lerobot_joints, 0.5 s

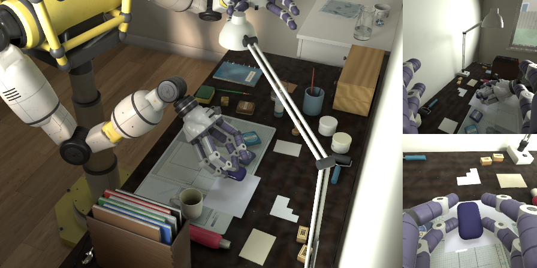R joints 21 -11 -32 107 -24 -84 109, 807 -19 843, 79 1 -62, 8 -99 10, 46, tips 29 -36 235, 29 36 234, -29 38 235, -29 -38 235. L joints 12 54 11 126 102 -48 68, 663 350 1210, 61 -79 -7, -79 -61 3, 202, tips 29 117 235, 29 -117 234, -29 -117 234, -29 117 234. Torso joints 611. Camera 1443 -1003 1953, -48 60 -64, 79 61 -1
{"right_j1.pos": 21.0, "right_j2.pos": -10.9, "right_j3.pos": -31.7, "right_j4.pos": 106.8, "right_j5.pos": -23.9, "right_j6.pos": -84.5, "right_j7.pos": 108.7, "right_grip.pos": 23, "right_thumb_x.pos": 29.5, "right_thumb_y.pos": -35.5, "right_thumb_z.pos": 234.5, "right_index_x.pos": 29.5, "right_index_y.pos": 36.0, "right_index_z.pos": 234.4, "right_middle_x.pos": -29.5, "right_middle_y.pos": 38.1, "right_middle_z.pos": 234.9, "right_ring_x.pos": -29.5, "right_ring_y.pos": -38.4, "right_ring_z.pos": 235.0, "left_j1.pos": 12.0, "left_j2.pos": 54.0, "left_j3.pos": 11.0, "left_j4.pos": 126.5, "left_j5.pos": 101.9, "left_j6.pos": -47.6, "left_j7.pos": 68.0, "left_grip.pos": 100, "left_thumb_x.pos": 29.5, "left_thumb_y.pos": 116.9, "left_thumb_z.pos": 234.5, "left_index_x.pos": 29.5, "left_index_y.pos": -116.9, "left_index_z.pos": 234.5, "left_middle_x.pos": -29.5, "left_middle_y.pos": -116.9, "left_middle_z.pos": 234.5, "left_ring_x.pos": -29.5, "left_ring_y.pos": 116.9, "left_ring_z.pos": 234.5, "t1.pos": 610.7}

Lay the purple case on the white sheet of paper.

{"right_j1.pos": 20.7, "right_j2.pos": -10.3, "right_j3.pos": -34.5, "right_j4.pos": 102.4, "right_j5.pos": -24.2, "right_j6.pos": -80.5, "right_j7.pos": 113.1, "right_grip.pos": 23, "right_thumb_x.pos": 29.5, "right_thumb_y.pos": -36.0, "right_thumb_z.pos": 234.2, "right_index_x.pos": 29.5, "right_index_y.pos": 35.5, "right_index_z.pos": 234.5, "right_middle_x.pos": -29.5, "right_middle_y.pos": 17.1, "right_middle_z.pos": 228.9, "right_ring_x.pos": -29.5, "right_ring_y.pos": -15.3, "right_ring_z.pos": 228.0, "left_j1.pos": 11.9, "left_j2.pos": 53.9, "left_j3.pos": 11.2, "left_j4.pos": 126.5, "left_j5.pos": 102.0, "left_j6.pos": -47.6, "left_j7.pos": 67.9, "left_grip.pos": 100, "left_thumb_x.pos": 29.5, "left_thumb_y.pos": 116.9, "left_thumb_z.pos": 234.5, "left_index_x.pos": 29.5, "left_index_y.pos": -116.9, "left_index_z.pos": 234.5, "left_middle_x.pos": -29.5, "left_middle_y.pos": -116.9, "left_middle_z.pos": 234.5, "left_ring_x.pos": -29.5, "left_ring_y.pos": 116.9, "left_ring_z.pos": 234.5, "t1.pos": 610.5}
